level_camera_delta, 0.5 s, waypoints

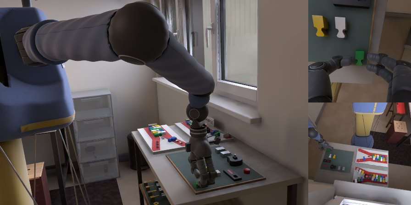R 134 502 908, 1 100 0, 25 0 -97, 34, tips 0 -29 159, 15 28 160, -15 28 160. Camera 537, -2 21 98, 100 7 0

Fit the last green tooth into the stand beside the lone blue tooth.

R500507500500501500486t500506500i500491501m500491500
